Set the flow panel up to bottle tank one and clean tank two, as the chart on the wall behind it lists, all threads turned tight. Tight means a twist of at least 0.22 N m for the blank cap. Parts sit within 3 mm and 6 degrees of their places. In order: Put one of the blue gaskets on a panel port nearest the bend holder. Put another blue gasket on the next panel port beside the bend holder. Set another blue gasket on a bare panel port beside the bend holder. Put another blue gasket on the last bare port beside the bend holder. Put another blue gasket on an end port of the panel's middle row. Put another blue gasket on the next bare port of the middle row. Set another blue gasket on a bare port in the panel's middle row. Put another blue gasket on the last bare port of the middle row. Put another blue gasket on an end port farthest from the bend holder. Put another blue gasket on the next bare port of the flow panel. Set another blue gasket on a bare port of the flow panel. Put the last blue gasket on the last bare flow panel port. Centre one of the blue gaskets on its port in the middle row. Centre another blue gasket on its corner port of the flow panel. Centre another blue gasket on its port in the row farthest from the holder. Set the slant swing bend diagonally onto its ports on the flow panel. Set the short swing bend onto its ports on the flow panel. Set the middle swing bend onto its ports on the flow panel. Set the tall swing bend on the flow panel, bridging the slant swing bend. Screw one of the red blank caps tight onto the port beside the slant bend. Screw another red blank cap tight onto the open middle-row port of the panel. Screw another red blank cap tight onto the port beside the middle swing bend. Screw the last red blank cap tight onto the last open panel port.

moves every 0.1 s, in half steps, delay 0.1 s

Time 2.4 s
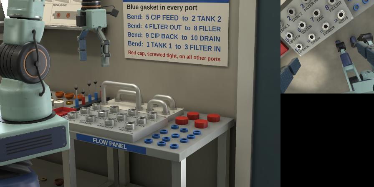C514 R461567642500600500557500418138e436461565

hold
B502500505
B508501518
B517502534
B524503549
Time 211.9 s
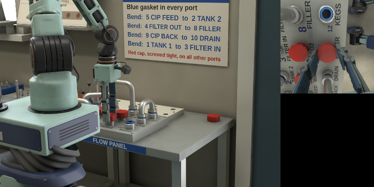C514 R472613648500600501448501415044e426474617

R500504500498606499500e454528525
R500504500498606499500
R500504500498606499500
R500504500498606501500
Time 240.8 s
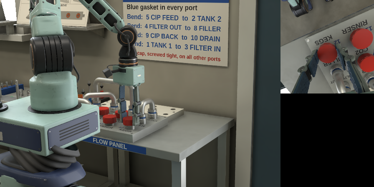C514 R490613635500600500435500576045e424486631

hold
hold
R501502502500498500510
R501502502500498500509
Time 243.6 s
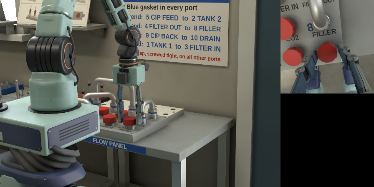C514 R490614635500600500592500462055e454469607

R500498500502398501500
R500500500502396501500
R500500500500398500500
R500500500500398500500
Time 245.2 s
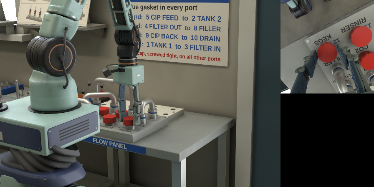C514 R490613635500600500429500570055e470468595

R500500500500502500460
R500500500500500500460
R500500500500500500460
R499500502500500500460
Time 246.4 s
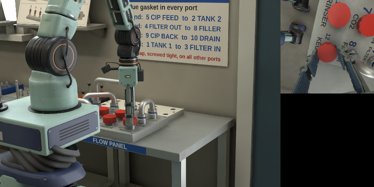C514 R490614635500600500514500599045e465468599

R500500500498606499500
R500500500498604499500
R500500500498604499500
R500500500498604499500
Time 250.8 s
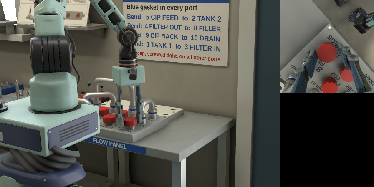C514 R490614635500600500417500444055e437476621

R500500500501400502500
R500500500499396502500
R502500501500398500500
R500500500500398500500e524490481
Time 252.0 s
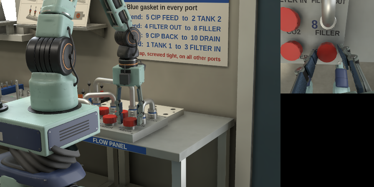C514 R490614635500600500598500481055e455469606

R500500500502398501500
R500500500502398501500
R500500500500398500500
R499500502500398500500
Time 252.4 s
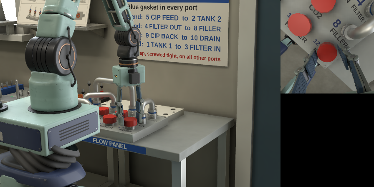C514 R490614635500600500577500564055e461468602

R500500500500398500500
R500500500500398500500e516500488
R500500500501398502500
R498500499501396502500
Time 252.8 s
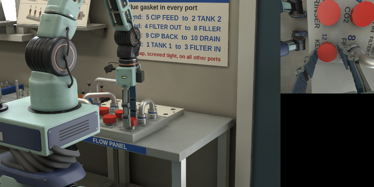C514 R490614635500600500509500600055e466468598

R500500500500398500500
R498500499500402500500
R500500500500426500500
R500500500500456500500
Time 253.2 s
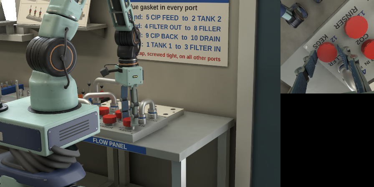C514 R490614635500600500445500584055e469468596

R499502502500482500500
hold
R500500500
R501498498500500500483
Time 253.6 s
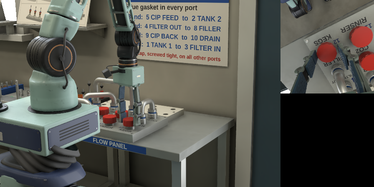C514 R490614635500600500429500571055e471469595

hold
R500500500
hold
hold
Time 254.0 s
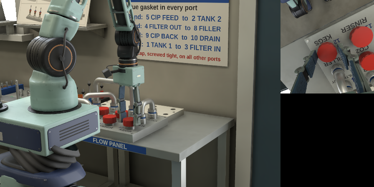C514 R490614635500600500429500570055e470469595

hold
hold
hold
R500500500502508501500
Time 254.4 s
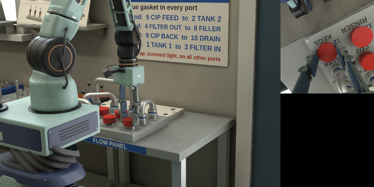C514 R490614635500600500429501571045e471469595

R500502500500544500500e487498511
R500502500500584500500
R500502500500602500500
R500502500500608500500
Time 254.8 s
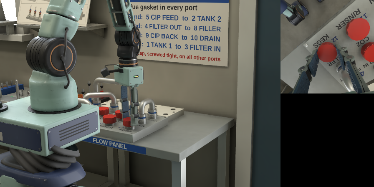C514 R490614635500600500465500594045e467468597

R500502500500606500500
R500502500500606500500
R500502500500606500500
R500502500498606499500
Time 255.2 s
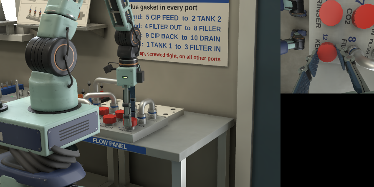C514 R490614635500600500543500590045e463468601

R500502500498604499500e474502522
R500502500498606499500
R500502500498606499500
R500502500498604499500
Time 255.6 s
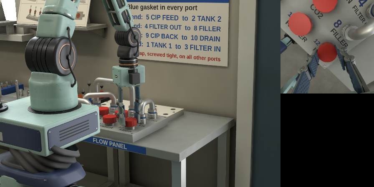C514 R490614635500600500591500541045e459468604

R500502500498606499500
R500502500498606499500
R500502500498604499500
R500502500498604499500e472508526
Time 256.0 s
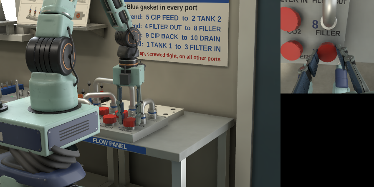C514 R490614635500600500593500463045e454469607

R500502500498606499500
R500502500498604499500
R500502500498606499500
R500502500498604499500
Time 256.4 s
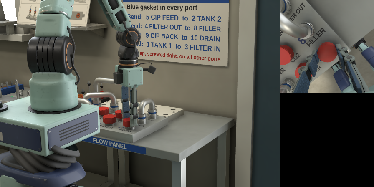C514 R490614635500600500537501407045e449470612

R500502500498602499500e465516530
R500502500498602499500
R500502500496604499500
R500502500496604499500
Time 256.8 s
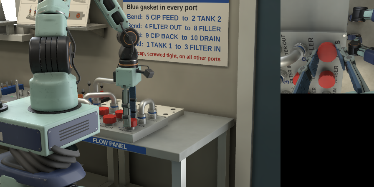C514 R490614635500600501460501408045e442473617

R500502500498604499500
R500502500498604499500
R498502499498606501500
R498502499498606501500e462532535
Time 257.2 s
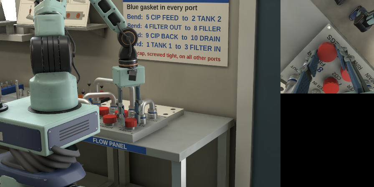C514 R490615636500600501403501474045e433478624

R498502499498604501500
R498502499498606501500
R500502500498606499500
R500502500498596499500
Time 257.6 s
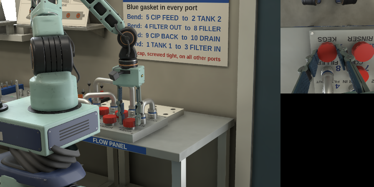C514 R490615636500600500414500551045e425485630

R498502499500562500504
R498502499500524500500
hold
hold
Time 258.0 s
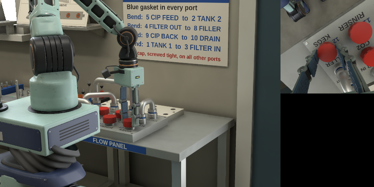C514 R490615636500600500438500578046e423487632

hold
hold
R498502499499502502510
R498502499499502502509
hold
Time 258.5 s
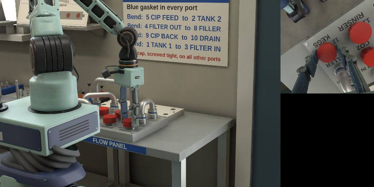C514 R490615636500600500438500579055e424487632

hold
R500492500
R500478500
R500460500500494500525e480484480
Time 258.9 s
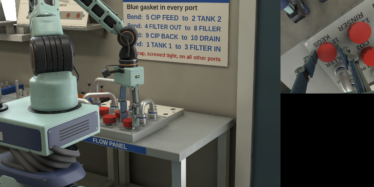C514 R490614636500600500438500579055e423487632

R501448496500484500500
R502434494500458500500
R503414490500426500500
R501404488500408500500
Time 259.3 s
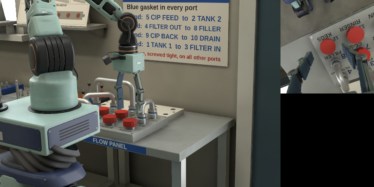C514 R490600635500600500422500563080e420481624

R503404488500406500500
R503424490499426502500
R502456492498460501500
R501480496498484499500
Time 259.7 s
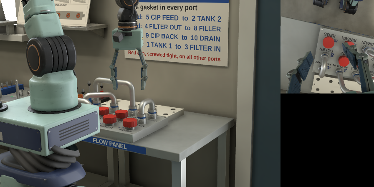C514 R491581632500600500400500506080e421467602

hold
hold
hold
hold
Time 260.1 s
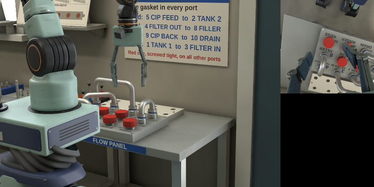C514 R491580632500600500400500504080e421466601

hold
hold
hold
hold
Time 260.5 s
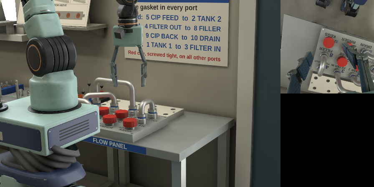C514 R491580632500600500400500504080e421466601

hold
hold
hold
hold
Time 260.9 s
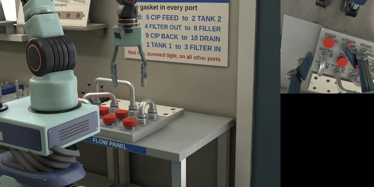C514 R491580632500600500400500504080e421467601

done
